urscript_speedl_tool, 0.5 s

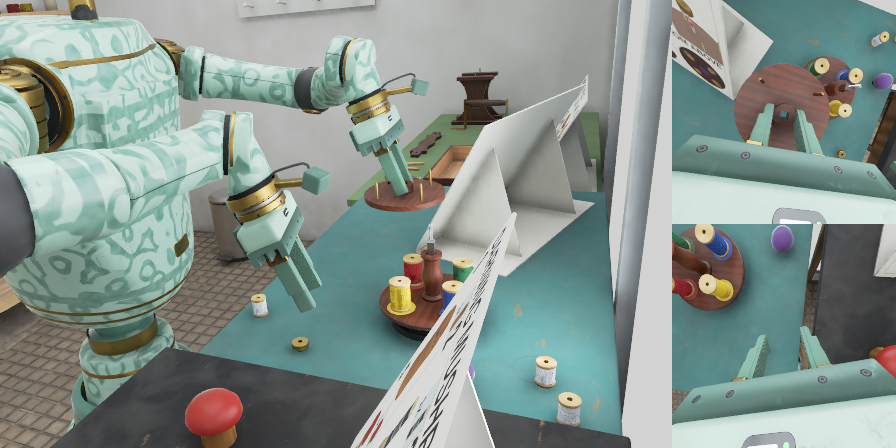R -68 335 620, 35 94 -3, -11 0 -99, 44. L 84 283 865, 33 94 -10, -34 1 -94, 29. Base. Camera 472, -3 37 93, 100 9 0

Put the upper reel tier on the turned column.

speedl(in_tool([0.000, 0.000, 0.000, 0.00, 0.00, 0.00]), a=5) # right
rq_move(152) # right
speedl(in_tool([0.024, 0.030, -0.012, -0.02, -0.01, 0.04]), a=5) # left
rq_move(202) # left
set_base([0.000, 0.000, 0.000])
